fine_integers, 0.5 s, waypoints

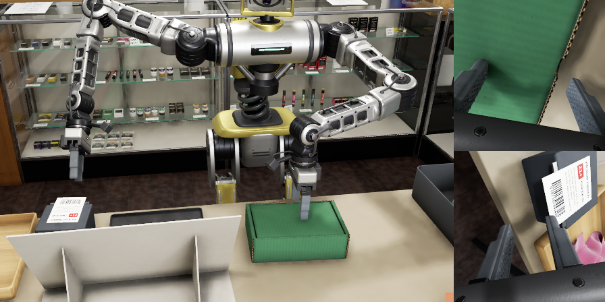R 237 -565 105, 66 -9 -74, 74 -10 67, 36. L 432 13 81, 5 -1 -100, -100 7 -5, 87. Base. Camera 1477 -344 818, -87 14 -47, 15 99 0
23746,-56488,10470,18940,16602,6359,3600,43241,1272,8121,-21222,22751,-603,8657,0,0,0

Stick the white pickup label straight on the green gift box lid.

25970,-56961,8981,17801,15977,7436,3600,43110,1305,7823,-21252,22825,-424,8632,-7,-6,-3
